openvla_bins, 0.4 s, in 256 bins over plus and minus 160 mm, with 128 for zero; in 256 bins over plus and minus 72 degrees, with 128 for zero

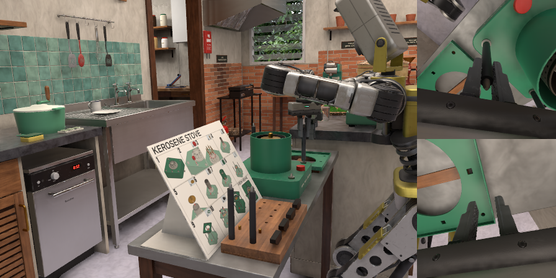R 480 -12 1666, 4 98 20, 45 -20 87, 26. L 362 -20 1362, 4 98 20, -99 6 -13, 15. Base. Camera 1207, -4 -98 -20

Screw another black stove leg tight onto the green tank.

128 128 128 128 128 128 61 128 129 127 131 208 144 0 128 128 128
